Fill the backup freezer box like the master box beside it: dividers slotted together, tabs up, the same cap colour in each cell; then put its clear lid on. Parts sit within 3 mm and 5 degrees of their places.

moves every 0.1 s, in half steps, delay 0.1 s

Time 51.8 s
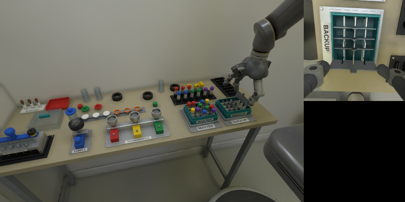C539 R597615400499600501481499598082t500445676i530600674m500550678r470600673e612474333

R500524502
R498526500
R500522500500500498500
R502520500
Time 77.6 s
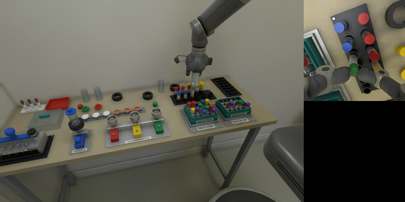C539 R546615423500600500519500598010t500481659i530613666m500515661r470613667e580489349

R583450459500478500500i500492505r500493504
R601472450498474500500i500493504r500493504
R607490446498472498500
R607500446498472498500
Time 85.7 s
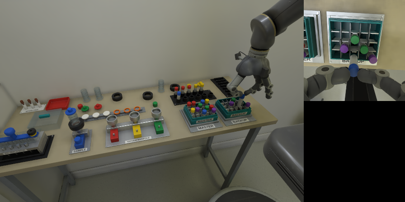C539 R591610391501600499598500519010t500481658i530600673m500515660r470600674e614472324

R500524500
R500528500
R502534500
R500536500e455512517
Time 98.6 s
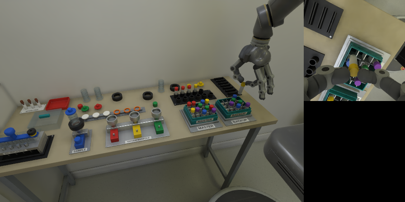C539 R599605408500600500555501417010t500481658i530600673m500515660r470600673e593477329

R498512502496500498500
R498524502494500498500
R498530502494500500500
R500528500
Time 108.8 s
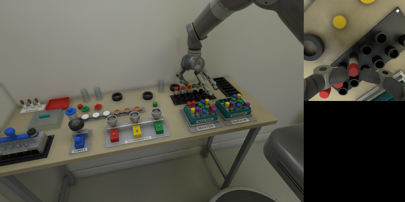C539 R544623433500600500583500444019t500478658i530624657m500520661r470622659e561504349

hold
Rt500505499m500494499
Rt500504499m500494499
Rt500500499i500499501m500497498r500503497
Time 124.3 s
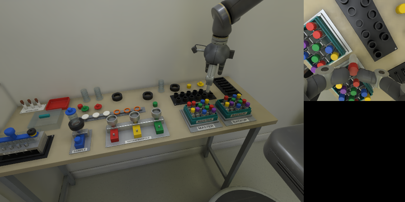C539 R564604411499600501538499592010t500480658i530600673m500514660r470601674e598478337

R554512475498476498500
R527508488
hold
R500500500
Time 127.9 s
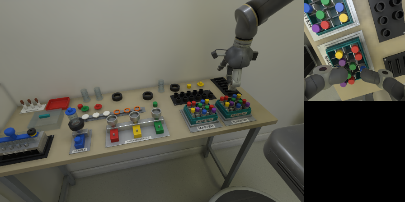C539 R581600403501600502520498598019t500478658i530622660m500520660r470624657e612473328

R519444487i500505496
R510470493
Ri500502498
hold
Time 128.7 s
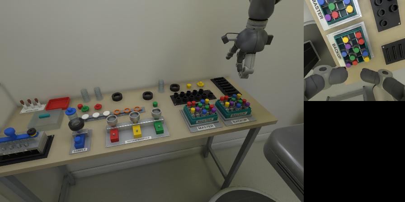C539 R585587399501600501520498598019t500478658i530624657m500520660r470625657e623471320

B500500516
B500500523
R498500500 B500500529
B500500535
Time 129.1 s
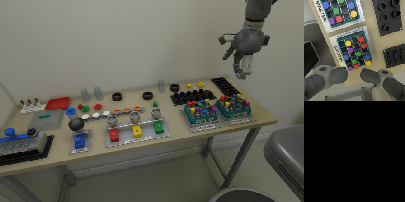C539 R581587398501600501515499599019t500478658i530624657m500520660r470625657e622471320

B500500540
B500500546
B500500551
B500500556
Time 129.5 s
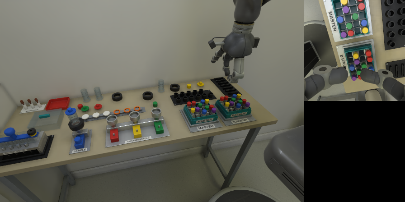C539 R569587391501600501503499600019t500478658i530624657m500520660r470625657e619471319

B500500561
B500500565
B500500569
B500500572
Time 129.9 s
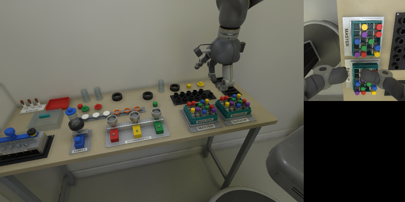C539 R552587379501600502484499599019t500478658i530624657m500520660r470625657e615471318

R498500499 B500500575
B500500577
B500500580
B500500581
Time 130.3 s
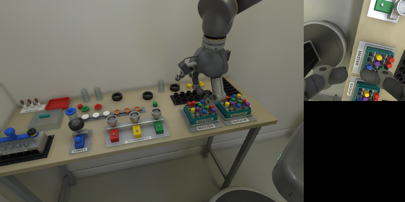C539 R536587359501600502462499593019t500478658i530624657m500520660r470625657e611471314

B500500582
B500500583
B500500584
B500500583
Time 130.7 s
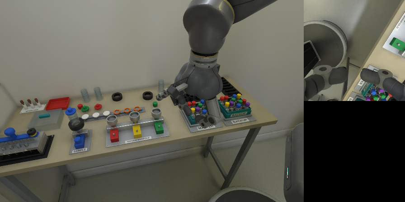C539 R523587334500600502440499580019t500478658i530624657m500520660r470625657e607471310

B500500581
B500500579
B500500577
B500500575
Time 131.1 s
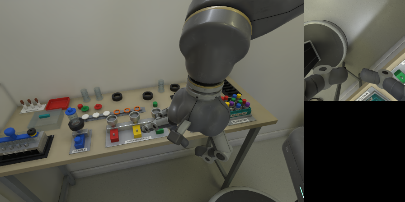C539 R518587307500600502422499562019t500478658i530624657m500520660r470625657e605471304

B500500572
B500500569
B500500565
B500500560
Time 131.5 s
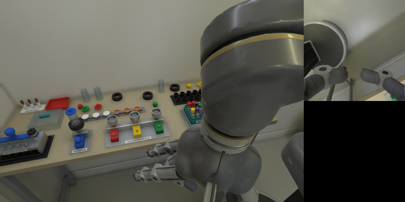C539 R519587282499600502410499543019t500478658i530624657m500520660r470625657e604471299

B500500556
R500500502 B500500551
B500500545
B500500540
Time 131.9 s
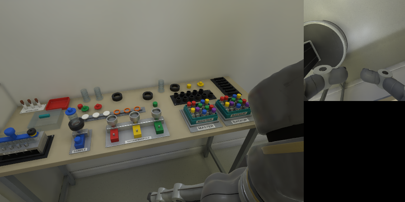C539 R523587264499600502404498527019t500478658i530624657m500520660r470625657e605471295

B500500534
B500500528
B500500522
R500498502 B500500516
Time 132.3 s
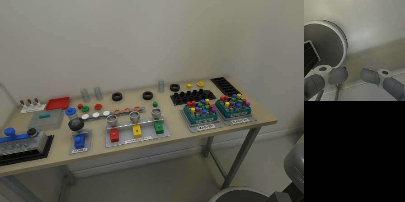C539 R528587253499600501401498516019t500478658i530624657m500520660r470625657e605471293

B500500509
R500500502 B501500502
B507500493
B518500482
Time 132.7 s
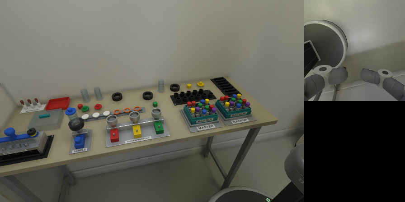C539 R529587250499600501401498513019t500478658i530624657m500520660r470625657e605471293

B530499471
R494502501 B541499462
B549498455
B555498448
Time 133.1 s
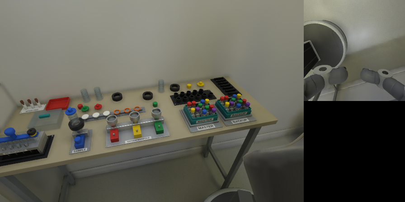C539 R513587255498600501402498521019t500478658i530624657m500520660r470625657e593471292

B560497444
B563497441
B564496441
B563497443
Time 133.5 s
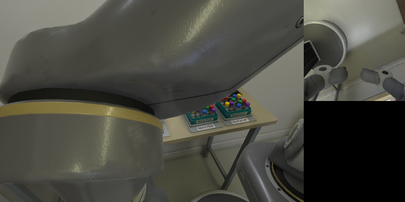C539 R482587271499600502407498537019t500478658i530624657m500520660r470625657e566471294

B559497447
B553497451
B546498457
B538498467
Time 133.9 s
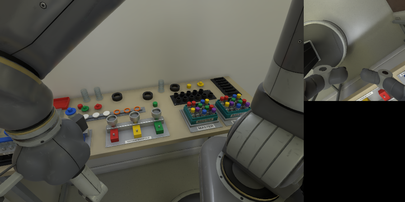C539 R453587292500600502415499553019t500478658i530624657m500520660r470625657e540471300

B528499475
B516499486
R503498497
hold
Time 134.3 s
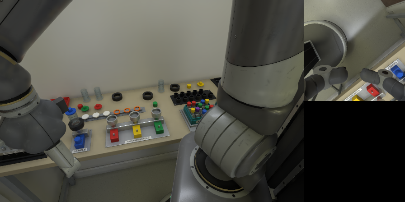C539 R440587304500600501419499559019t500478658i530624657m500520660r470625657e528471304

hold
hold
B500500500
Rt500496505i500498502m500505504r500497502
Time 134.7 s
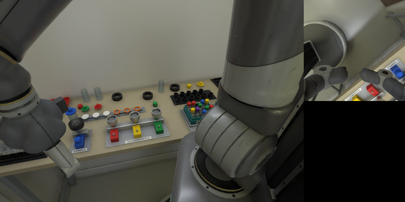C539 R440587304499600502419499559019t500478658i530624657m500520660r470625657e528471304

Rt500480516i500489509m500522515r500488509
Rt500453521i500477516m500548520r500477516
Rt500439513i500475516m500555513r500474516
Rt500453503i500479512m500545502r500478512
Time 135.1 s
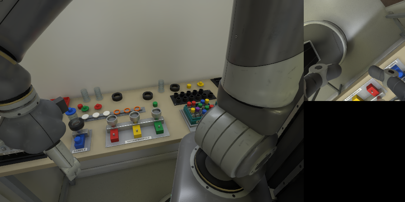C539 R440587303499600502419499559062t500458674i530613666m500544677r470613666e528471304

Rt500474497i500486506
Rt500487496m500511497
hold
Rt500498498i500498500m500500499r500497500
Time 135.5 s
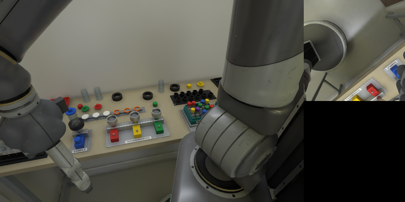C539 R440587303499600502419499559152t500411677i530591678m500588679r470592678e528471304

R486500518500496500500t500508499i500490500m500490500r500489500
R465500542500488500500t500511500i500488500m500488500r500488500
R443500568500482500500t500502500i500499500m500499500r500499500
R427500587500476500500i500500499m500500499r500499500
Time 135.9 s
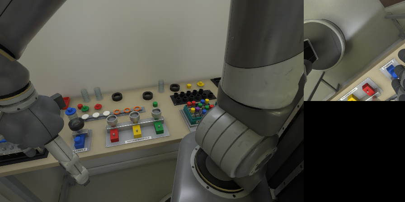C539 R437587308499600502417499556140t500416676i530581678m500580679r470581678e524472303

R418500597500472500500t500501500i500497500m500498500r500497500
R417502599500472500500m500496500
R418500599500474500500t500505500
R418500599501474502500t500501500
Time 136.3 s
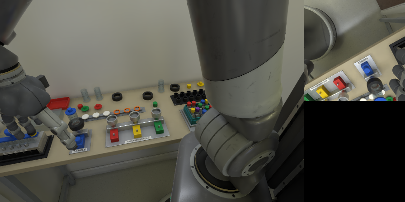C539 R419587328500600501407500538138t500417677i530578678m500579678r470578678e504476298

R418500599501472502500t500499499
R418500599499472503500t500499500r500499500
R418500597499472503500t500504501i500497501m500497501r500497501
R418500597501472502500t500501500i500500499m500499500r500501500
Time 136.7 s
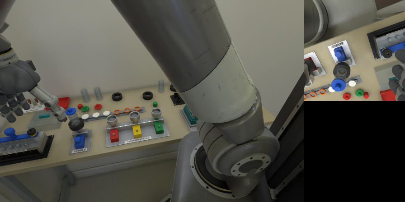C539 R401587350500600500402500518137t500418676i530578678m500578678r470577678e483486305

R420500592501474502500t500504500i500499500m500499500r500499500
R427500587501478502500t500500499i500501499m500501499r500501499
R435504579501480502500i500501500
R443516568501480502500m500501500
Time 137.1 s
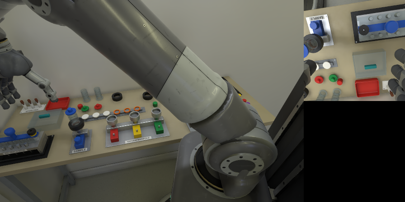C539 R384587371501600500400501498132t500421676i530577678m500577678r470576678e466502319

R448526559501482502500r500501500
R453542551501486502500
R465568542501490502500
R477588524501492502500
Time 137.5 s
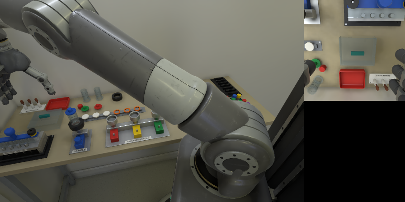C539 R372593385501600500401501484135t500420676i530578678m500578678r470578678e456521333

R488592509
R496584501
R499572498e489514489
R500552500
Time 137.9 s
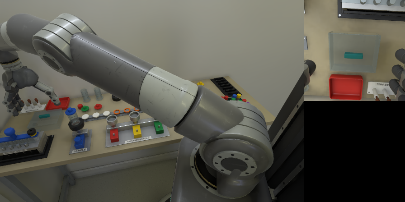C539 R369612388501600500402501481135t500420676i530578678m500578678r470578678e452531337

R499522498
hold
hold
hold
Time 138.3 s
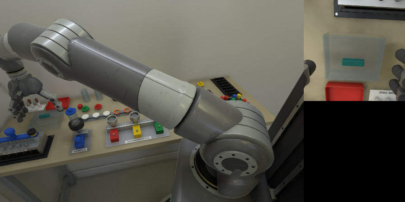C539 R369619388500600500402500481134t500420676i530578678m500578678r470578678e451533335

hold
R500522500
R502546499
R503556501
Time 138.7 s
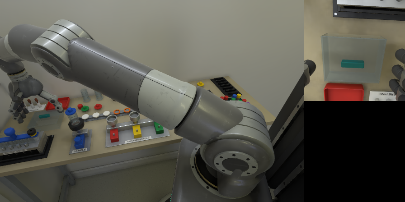C539 R369623388500600500402500481135t500420676i530578678m500578678r470578678e451533335

R501546502
R500526500
hold
hold
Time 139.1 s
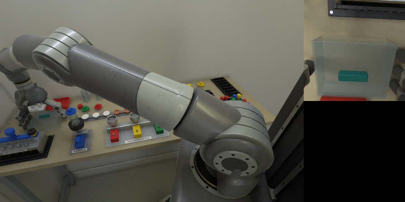C539 R369631388500600500402500481135t500420676i530578678m500578678r470578678e449537336

hold
Rt500505500i500496500m500496500r500495500
Rt500506500i500495500m500495500
Ri500495500r500495500
Ri500495500m500495500r500494500
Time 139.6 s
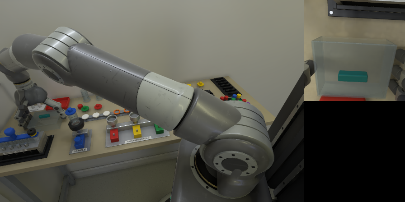C539 R369631388500600500402500481128t500424676i530575678m500575678r470574678e449537336

Ri500495500m500495500r500494500
Rt500502500i500495500m500495500r500494500
Rt500498500i500494500m500495500r500500501
Ri500499500m500495500
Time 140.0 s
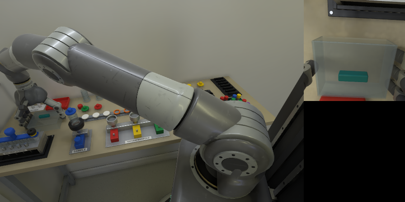C539 R369631388500600500402500481121t500425676i530569678m500569678r470569678e449537336

Rt500504500i500499500m500499500r500497500
Rt500511502i500497501m500499501r500494500
Rt500515502i500494501m500496501r500492500
Rt500514502i500492501m500494501
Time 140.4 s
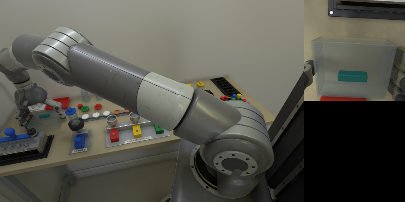C539 R369631388500600500402500481120t500426676i530568678m500569678r470568678e449537336

Rt500514502i500491501m500492501r500491501
Re504498509
Re509494518
Rt500514501m500493500e511492522
Re508494520
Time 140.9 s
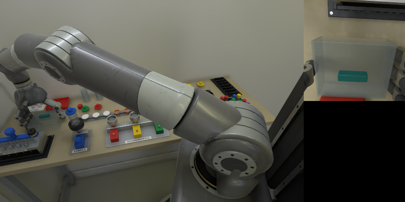C539 R369631388500600500402500481118t500426676i530568678m500568678r470567678e450537338

Re511494522
Re511496523
Re511498523
Re511498522
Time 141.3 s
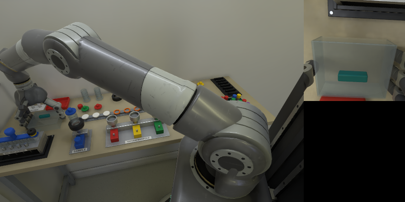C539 R369631388500600500402500481118t500426676i530568678m500568678r470568678e453536342

Re509500522
R500490500
R500466500
R500436500
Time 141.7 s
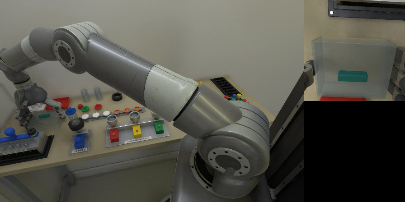C539 R369630388500600500402500481118t500426676i530568678m500568678r470568678e455535346

R500404500
R503382501
R506374500499502498500
R520378501499512498500
